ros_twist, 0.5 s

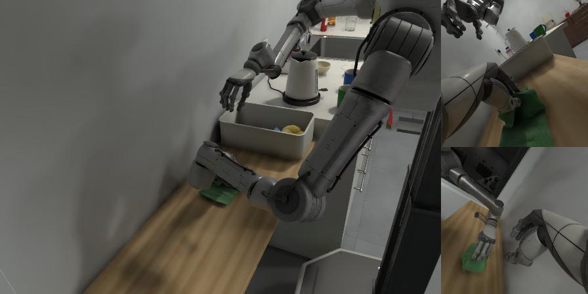R 543 -13 276, 14 40 -90, 31 85 43, 39, tips 14 23 134, 25 78 136, 6 79 135, -11 79 131. L 528 94 61, -1 -47 -88, 0 88 -47, 6, tips 17 -39 134, 25 -61 135, 6 -62 135, -11 -57 132. Camera 139 1014 818, 35 -77 -54, -92 -38 -6

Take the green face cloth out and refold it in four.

right_twist: {linear: {x: -0.001, y: 0.000, z: 0.001}, angular: {x: 0.00, y: 0.00, z: 0.00}}
right_gripper: {position: 0.039}
right_thumb: {thumb_x: 0.000, thumb_y: 0.000, thumb_z: 0.000}
right_index: {index_x: 0.000, index_y: 0.000, index_z: 0.000}
right_middle: {middle_x: 0.000, middle_y: 0.000, middle_z: 0.000}
right_ring: {ring_x: 0.000, ring_y: 0.000, ring_z: 0.000}
left_twist: {linear: {x: -0.044, y: 0.011, z: -0.048}, angular: {x: 0.38, y: 0.00, z: 0.00}}
left_gripper: {position: 0.000}
left_thumb: {thumb_x: 0.000, thumb_y: 0.000, thumb_z: 0.000}
left_index: {index_x: 0.000, index_y: 0.000, index_z: 0.000}
left_middle: {middle_x: 0.001, middle_y: 0.002, middle_z: -0.001}
left_ring: {ring_x: 0.000, ring_y: 0.000, ring_z: 0.000}
